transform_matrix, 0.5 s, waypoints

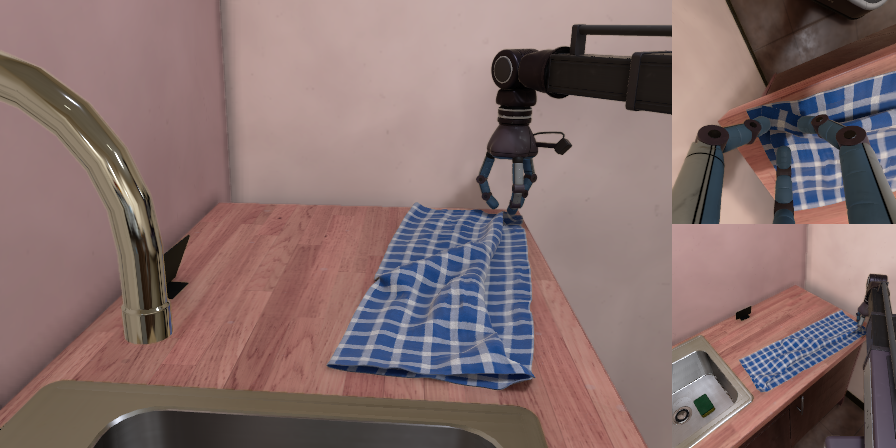R -125 -702 37, 1 1 -100, 99 -17 1, 35, tips 0 -26 147, 22 13 147, -22 13 147. Camera 896 -37 369, -63 -71 -30, -75 66 -1
matrix: 0.172 0.985 0.007 -0.125 0.985 -0.172 0.005 -0.702 0.007 0.006 -1.000 0.037; gripper: 0.035; thumb: 0.000 -0.026 0.147; index: 0.022 0.013 0.147; middle: -0.022 0.013 0.147

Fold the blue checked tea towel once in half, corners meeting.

matrix: 0.172 0.985 0.007 -0.125 0.985 -0.172 0.005 -0.702 0.006 0.006 -1.000 0.075; gripper: 0.036
